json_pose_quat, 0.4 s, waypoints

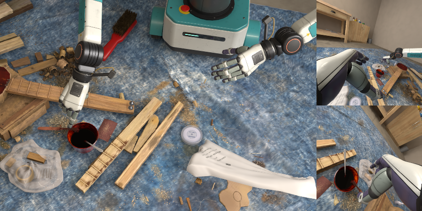R 562 -388 173, -3 -17 -98, 99 -14 -1, 53, tips 15 -2 122, 15 96 121, 6 37 87, -9 31 78, -19 32 71. L 395 53 344, -13 -84 -53, -92 30 -24, 93, tips 15 10 122, 21 -103 119, 4 -105 123, -13 -106 119, -28 -102 98. Camera 1445 -65 1551, -57 -4 -82, -14 99 6
{"right": {"position": [0.562, -0.388, 0.173], "rotation": [0.056, 0.753, 0.651, -0.069], "gripper": 0.053, "thumb": [0.015, -0.002, 0.122], "index": [0.015, 0.096, 0.121], "middle": [0.006, 0.037, 0.087], "ring": [-0.009, 0.031, 0.078], "little": [-0.019, 0.032, 0.071]}, "left": {"position": [0.395, 0.053, 0.344], "rotation": [0.321, 0.468, -0.739, 0.364], "gripper": 0.093, "thumb": [0.015, 0.010, 0.122], "index": [0.021, -0.103, 0.119], "middle": [0.004, -0.105, 0.123], "ring": [-0.013, -0.106, 0.119], "little": [-0.028, -0.102, 0.098]}}

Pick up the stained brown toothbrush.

{"right": {"position": [0.561, -0.390, 0.148], "gripper": 0.031, "thumb": [0.016, 0.014, 0.108], "index": [0.016, 0.080, 0.108], "middle": [0.007, 0.037, 0.086], "ring": [-0.009, 0.031, 0.079], "little": [-0.018, 0.032, 0.071]}}
